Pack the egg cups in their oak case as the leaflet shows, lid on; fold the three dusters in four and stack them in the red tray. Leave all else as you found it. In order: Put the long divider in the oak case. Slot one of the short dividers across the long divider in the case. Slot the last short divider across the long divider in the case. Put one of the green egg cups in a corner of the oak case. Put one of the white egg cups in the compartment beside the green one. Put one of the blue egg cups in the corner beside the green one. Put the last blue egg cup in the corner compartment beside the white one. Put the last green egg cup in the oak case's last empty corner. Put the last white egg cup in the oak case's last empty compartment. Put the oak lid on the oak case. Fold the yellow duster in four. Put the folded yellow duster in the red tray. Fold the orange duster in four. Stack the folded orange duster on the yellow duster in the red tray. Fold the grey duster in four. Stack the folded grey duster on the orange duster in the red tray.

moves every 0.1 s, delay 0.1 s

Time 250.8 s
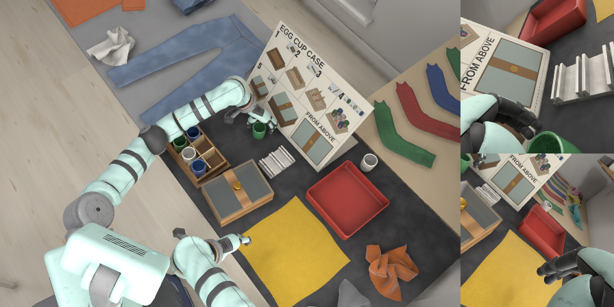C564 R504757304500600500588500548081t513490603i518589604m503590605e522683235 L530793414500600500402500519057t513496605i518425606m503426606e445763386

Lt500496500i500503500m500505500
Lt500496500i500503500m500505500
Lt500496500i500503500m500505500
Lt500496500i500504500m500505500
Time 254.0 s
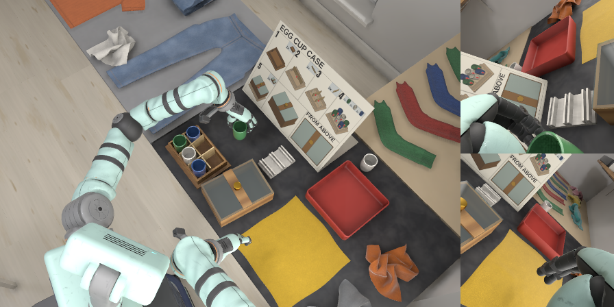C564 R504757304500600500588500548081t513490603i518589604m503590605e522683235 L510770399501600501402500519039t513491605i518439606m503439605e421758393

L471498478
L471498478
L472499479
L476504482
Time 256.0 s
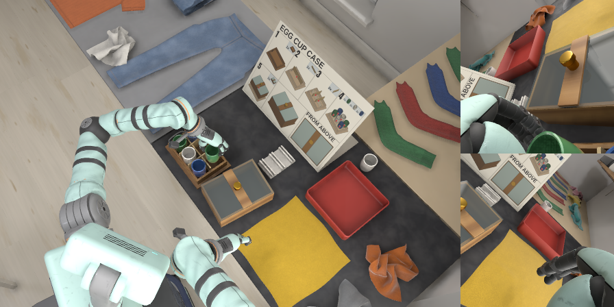C564 R504757304500600500588500548081t513490603i518589604m503590605e522683235 L491779385500600500402500519039t513491605i518439606m503439605e401762392

L500503499
L499503499
L499504499
L499504498
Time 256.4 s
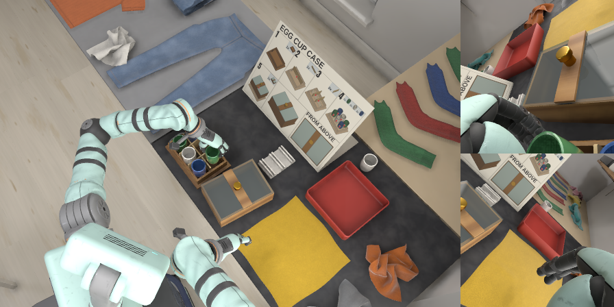C564 R504757304500600500588500548081t513490603i518589604m503590605e522683235 L491782385500600500402500519039t513491605i518439606m503439605e400763391

L500503498t502485498
L500503499
L499503499
L499503499
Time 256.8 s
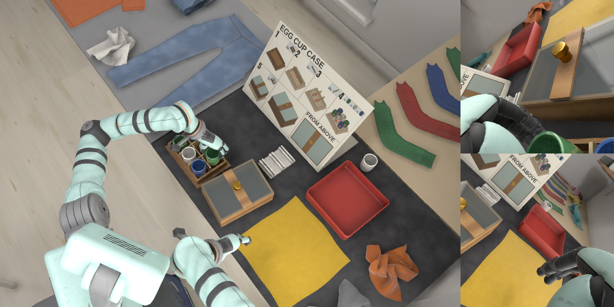C564 R504757304500600500588500548081t513490603i518589604m503590605e522683235 L491784385500600500402500519039t513491604i518439606m503439605e400765391

L499503499
L499504499
L500504498
L500503498
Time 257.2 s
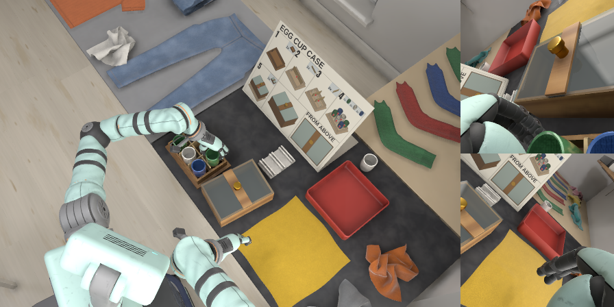C564 R504757304500600500588500548081t513490603i518589604m503590605e522683235 L491787385500600500402500519039t514491604i518439606m503440605e400767390

L499502499
L499501499
L500500499
Le504506498
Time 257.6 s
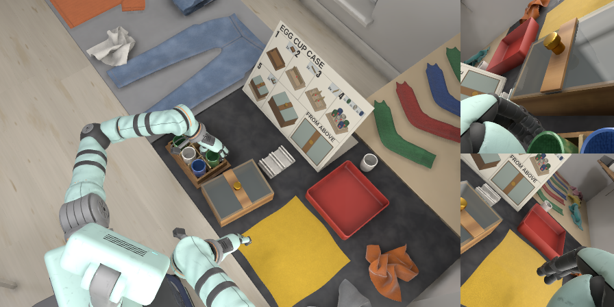C564 R504757304500600500588500548081t513490603i518589604m503590605e522683235 L491789385500600500402500519039t514491604i518439606m503440605e399768390

hold
hold
L499499499
hold
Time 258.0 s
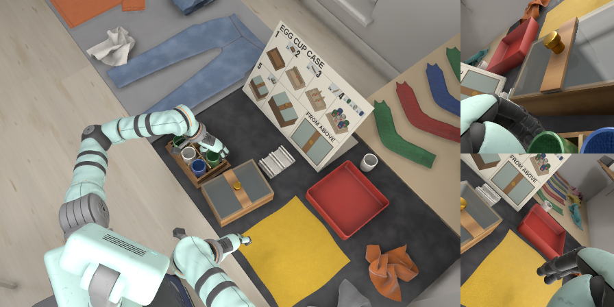C564 R504757304500600500588500548081t513490603i518589604m503590605e522683235 L491789385500600500402500519039t514491604i518439606m503440605e400769389

hold
Lt500485498m500505498
Lt500492499i499505499m500503499
Lt501500500i500500501m500500501
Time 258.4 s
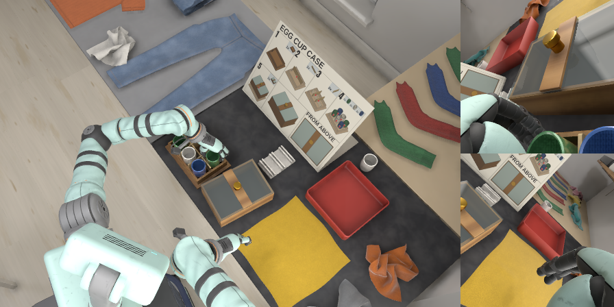C564 R504757304500600500588500548081t513490603i518589604m503590605e522683235 L491789386500600500402500519039t513491604i518439606m503440605e400769389

Lt500501500i500499500m500499500
Lt500501500i500498500m500498500
Lt500502500i500498499m500498499
Lt500502500i500497500m500497500
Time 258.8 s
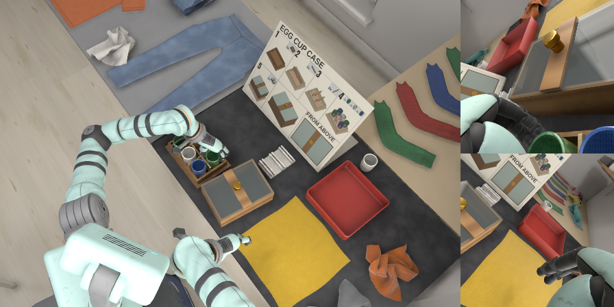C564 R504757304500600500588500548081t513490603i518589604m503590605e522683235 L491789386500600500402500519043t514493604i518437606m503438605e400769389

Lt500506500i500490500m500490500
Lt499504500i500491500
Lt499502500
Lt499498500
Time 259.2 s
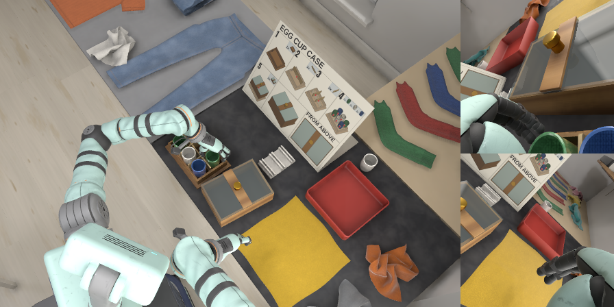C564 R504757304500600500588500548081t513490603i518589604m503590605e522683235 L491789386500600500402500519056t513498604i518428606m503429605e400769389

Lt500496500
Lt500497500
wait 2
L499493498
L499488498
L500486499
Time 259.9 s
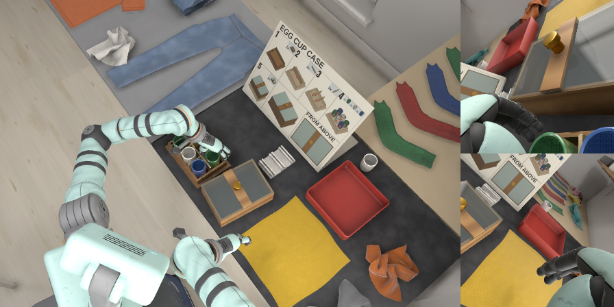C564 R504757304500600500588500548081t513490603i518589604m503590605e522683235 L491788385500600500402500519054t513495604i518427606m503428605e400769389

L500485499m500499500
L499484499
L500482499t500501500m500499500
L501480498
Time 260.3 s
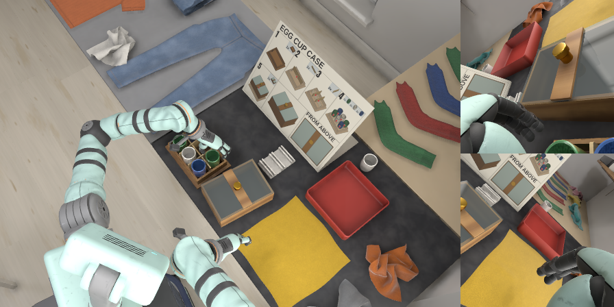C564 R504757304500600500588500548081t513490603i518589604m503590605e522683235 L491783385500600500402500519055t513495604i518427606m503427605e400764391

L502479498500498500500i499499500m500499500
L506481497500492500500
L509485495500487500500
L512488494500485499500
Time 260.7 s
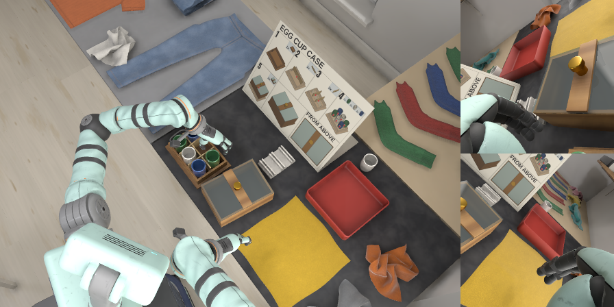C564 R504757304500600500588500548081t513490603i518589604m503590605e522683235 L493775385500600500401500514056t513495604i518426606m503426605e402758393

L513489494500485499500e515493503
L513490493500485500500e516494503
L513492493500485500500m500499500e518493502
L513492493501485499500e519493501
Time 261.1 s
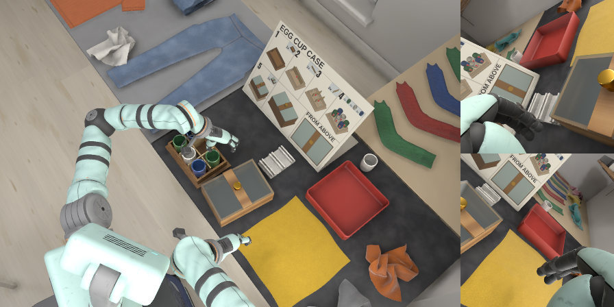C564 R504757304500600500588500548081t513490603i518589604m503590605e522683235 L499770383500600500401500488056t513495604i517426606m503426605e410752395

L513491493500485499500t500501500i500499500e520494501
L513491494500485500500e523494500
L513492494500485500500
L512491493500485499500
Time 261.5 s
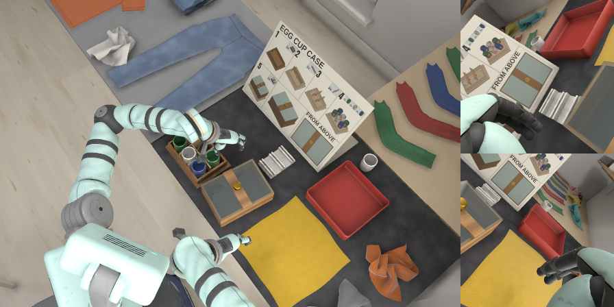C564 R504757304500600500588500548081t513490603i518589604m503590605e522683235 L505767381500600500406500465058t513496604i517426606m503425605e419748395

L512492494501485499500
L510493495500488500500
L506494496500492500500
L502496497
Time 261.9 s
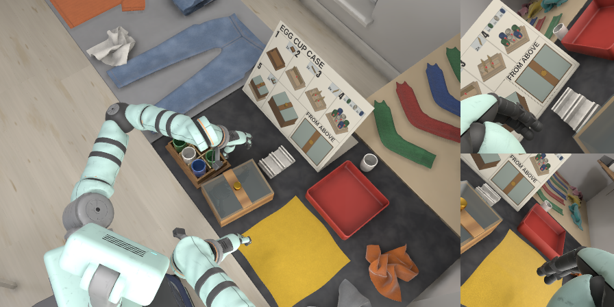C564 R504757304500600500588500548081t513490603i518589604m503590605e522683235 L510765379500600500415500447058t513496604i517425606m503425605e426745394

hold
hold
hold
B506496499
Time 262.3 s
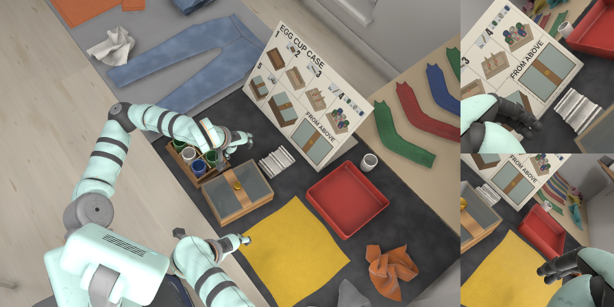C564 R504757304500600500588500548081t513490603i518589604m503590605e522683235 L511765378500600500416500446058t513496604i517425606m503425605e426745394

B517488496
B528480494
B536473492
B543468490
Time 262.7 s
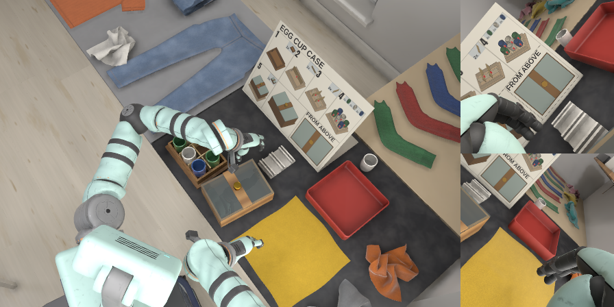C564 R515757301500600500589500546081t513490603i518589604m503590605e530683233 L523765376500600500415500447058t513496604i517425606m503425605e437745393

B547466489
B548466489
B546467489
B541470490
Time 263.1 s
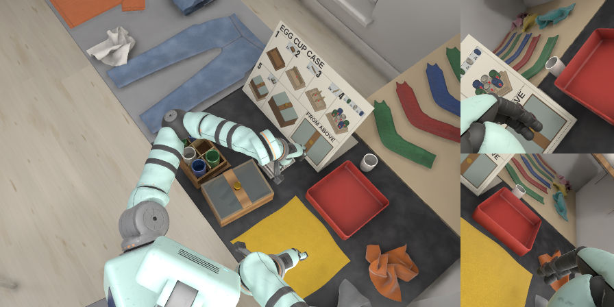C564 R543757294500600500590500543081t513490603i518589604m503590605e554683226 L553765369500600500414500450058t513496604i517425606m503425605e465745389

B533476492
L497497499 B522484495
B511492498
hold
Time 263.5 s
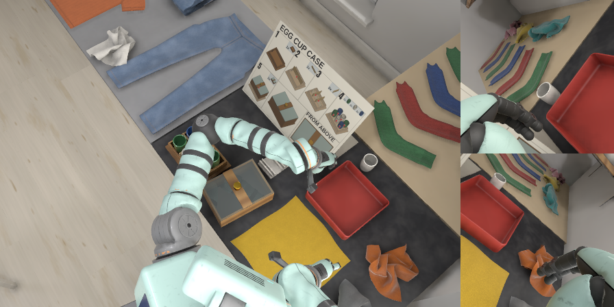C564 R560757289499600500591501542081t513490603i518589604m503590605e571683220 L571765363500600501413500451058t513496604i517425606m503425605e487745385

hold
hold
hold
hold
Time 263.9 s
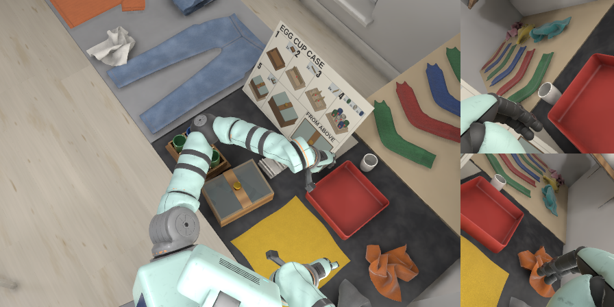C564 R558757290500600500591500542081t513490603i518589604m503590605e572683220 L570764364500600500413500451058t513496604i517425606m503425605e487745385

hold
hold
hold
hold
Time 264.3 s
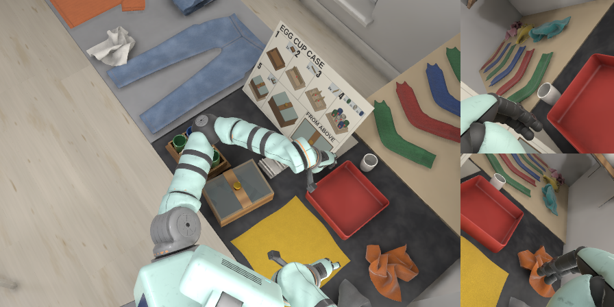C564 R559757290500600500591500542081t513490603i518589604m503590605e572683220 L570765364500600500413500451058t513496604i517425606m503425605e487745385

L507500499500499500500
L514501500500498500500
L521501501500498500500
L526502502500497500500
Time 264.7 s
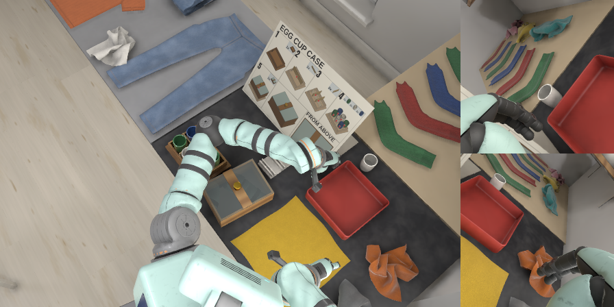C564 R559757290500600500591500542081t513490603i518589604m503590605e572683220 L575765364500600500414500450058t513496604i517425606m503425605e490746385

L527503502501497500500
L528503502501497499500
L528502502500497499500
L528502502500496499500
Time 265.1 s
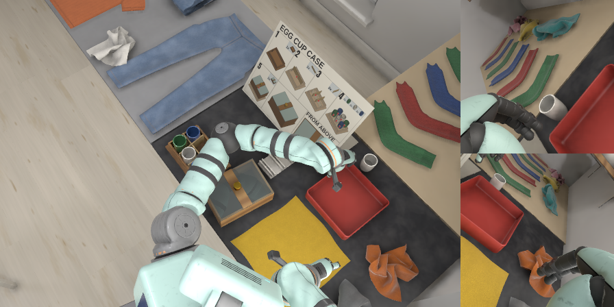C564 R559757290500600500591500542081t513490603i518589604m503590605e572683220 L587767366499600500416499446058t513496604i517425606m503425605e501748381

L528503502501496499500
L527504503501497499500
L525505506501498499500
L523506509501498499500
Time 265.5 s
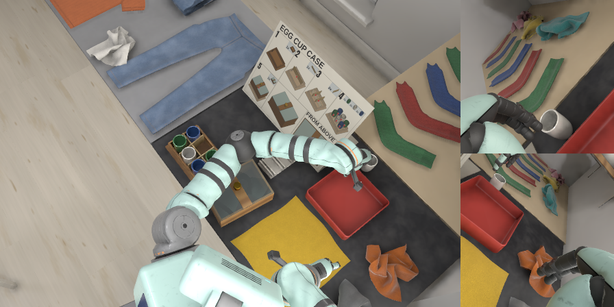C564 R559757290500600500591500542081t513490603i518589604m503590605e572683220 L599770368499600500419499442058t513496604i517425606m503425605e511750375

L522507512
L520508515500500499500
L519509516
L519510517
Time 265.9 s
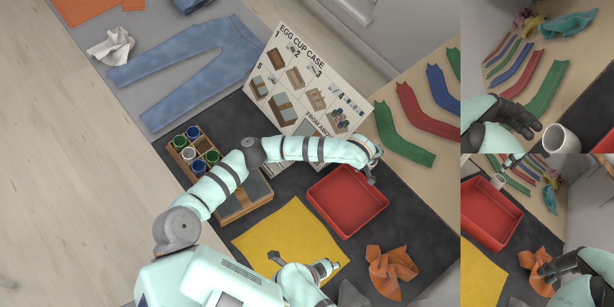C564 R559757290500600500591500542081t513490603i518589604m503590605e572683220 L610775376499600499420499441058t513496604i517425606m503425605e520750368

L520511518
L520512518
L515514514
L509515510
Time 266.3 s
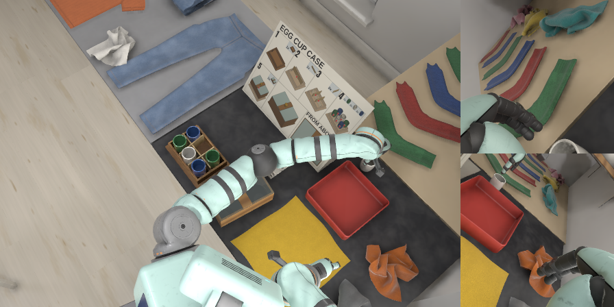C564 R559757290500600500591500542081t513490603i518589604m503590605e572683220 L618780383499600499419499441058t513496604i517425606m503425605e526749363

L504513506
L500511502
L499506500
hold
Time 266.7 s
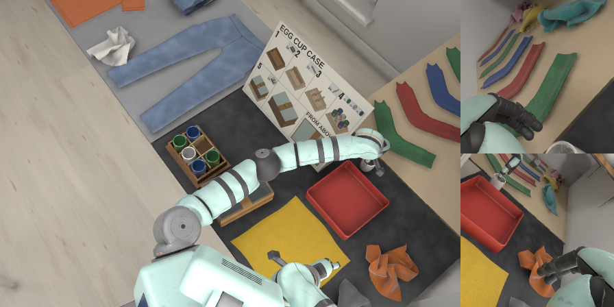C564 R559757290500600500591500542081t513490603i518589604m503590605e572683220 L620786385500600500419499441058t513496604i517425606m503425605e528751360

L498498499
hold
hold
L498500499
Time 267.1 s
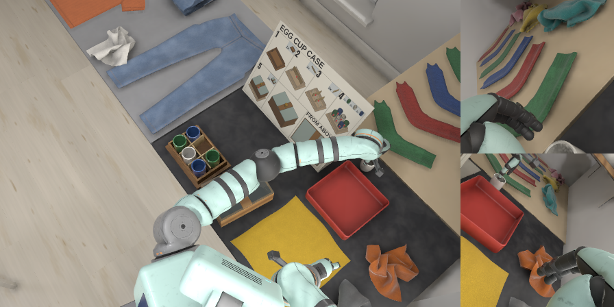C564 R559757289500600500591500542081t513490603i518589604m503590605e572683220 L620786385500600500419500441058t513496604i517425606m503425605e528751361

L498503499
L498504498
L498504498
L498503499
